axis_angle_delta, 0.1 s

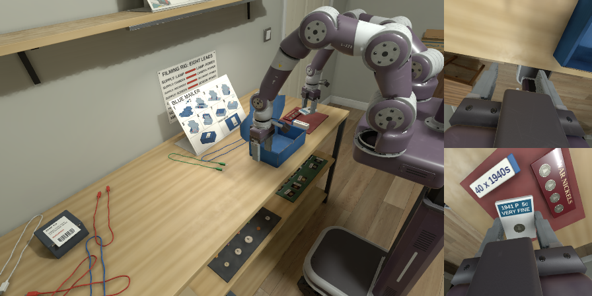R 492 -304 83, 2 0 -100, 92 -39 1, 58. L 417 256 162, -1 2 -100, 0 -100 -2, 70. Base. Camera -17 899 751, 58 -57 -58, -74 -66 -9

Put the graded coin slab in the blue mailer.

right position: -0.4 1.8 3.9; rotation: 0.01 0.07 -1.00 8.0; gripper: 4.9
left position: 0.0 0.0 0.0; rotation: -0.71 -0.70 -0.07 0.1
base: 0.0 0.0 0.0
